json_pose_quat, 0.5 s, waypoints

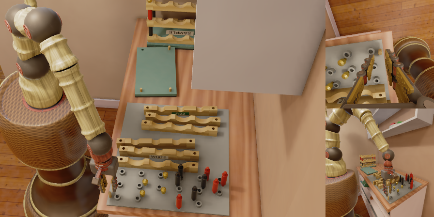R 403 -318 81, 1 0 -100, -100 -1 -1, 28. Base. Camera 780 -1079 1484, -14 64 -76, 98 21 -1
{"arm": {"position": [0.403, -0.318, 0.081], "rotation": [0.002, -0.710, 0.705, -0.004], "gripper": 0.028}, "base": [0.000, 0.000, 0.000]}

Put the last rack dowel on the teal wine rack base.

{"arm": {"position": [0.403, -0.322, 0.045]}}
